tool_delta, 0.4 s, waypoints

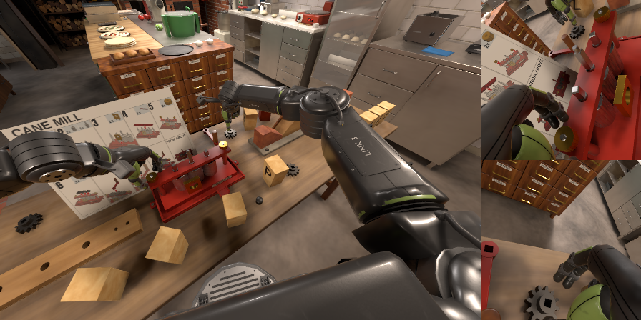R -54 449 607, 1 100 0, -8 0 100, 44, tips 15 18 124, 23 76 125, 6 76 125, -10 40 66, -21 39 60. L -258 380 267, 0 100 1, -23 1 -97, 44, tips 15 -17 125, 24 -76 126, 7 -76 125, -10 -40 66, -21 -39 60. Base. Camera 1316, 0 76 65, 100 0 0

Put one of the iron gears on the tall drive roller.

R498500500500500500499t500500500m500499500r500500500l500500500 L500499500500500500489t500494500i500506500m500505500r500500500l500500500 B500500500
